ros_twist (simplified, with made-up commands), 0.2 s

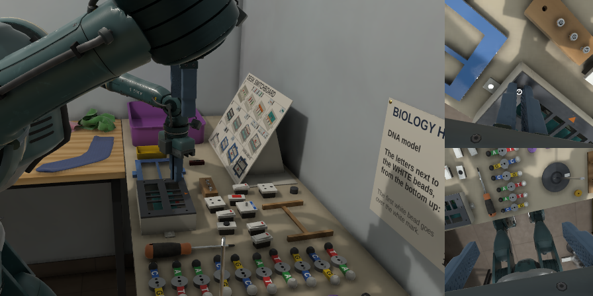R 349 -51 389, 0 0 -100, 0 -100 0, 110. L 396 362 63, -1 0 -100, 45 -89 0, 8. Base. Camera 244 -726 562, 24 91 -35, 97 -24 4

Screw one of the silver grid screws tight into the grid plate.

right_twist: {linear: {x: 0.000, y: 0.000, z: 0.000}, angular: {x: 0.00, y: 0.00, z: 0.00}}
right_gripper: {position: 0.110}
left_twist: {linear: {x: 0.000, y: -0.001, z: 0.000}, angular: {x: -0.01, y: 0.01, z: -2.22}}
left_gripper: {position: 0.000}
cmd_vel: {linear: {x: 0.000, y: 0.000}, angular: {z: 0.00}}
